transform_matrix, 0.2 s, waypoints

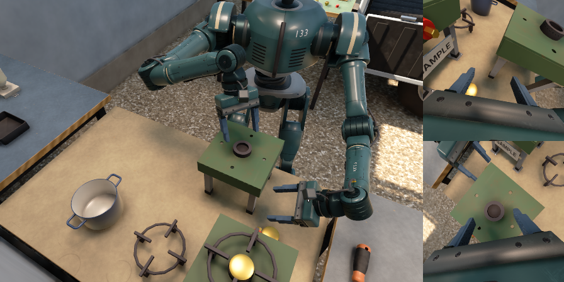R 454 -66 249, 30 24 -92, 62 -78 0, 84. L 583 63 118, -13 -81 -57, -99 7 11, 79. Base. Camera 990 -11 803, -65 -17 -74, -24 97 -2
right matrix: 0.722 0.623 0.300 0.454 0.576 -0.782 0.238 -0.066 0.382 0.001 -0.924 0.249; gripper: 0.084
left matrix: 0.049 -0.991 -0.125 0.583 -0.578 0.074 -0.813 0.063 0.815 0.112 -0.569 0.118; gripper: 0.079
base: 0.000 0.000 0.000

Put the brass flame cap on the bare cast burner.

right matrix: 0.724 0.623 0.297 0.454 0.577 -0.782 0.236 -0.067 0.380 0.001 -0.925 0.251
left matrix: 0.151 -0.987 -0.059 0.588 -0.648 -0.053 -0.759 0.065 0.746 0.153 -0.648 0.114
